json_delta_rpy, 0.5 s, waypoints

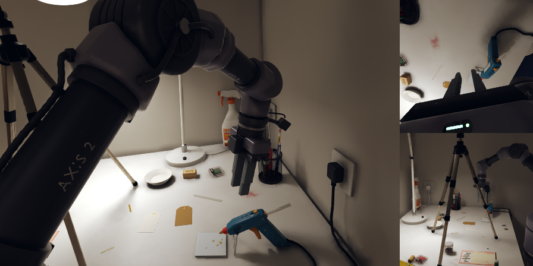R 548 103 124, -16 17 -97, -43 -90 -8, 29. Camera 111 -221 480, 66 67 -35, 67 -73 -12

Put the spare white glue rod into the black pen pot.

{"arm": {"position": {"x": 32.6, "y": 74.8, "z": -39.2}, "rotation": {"roll": 3.5, "pitch": 8.5, "yaw": -31.3}}}
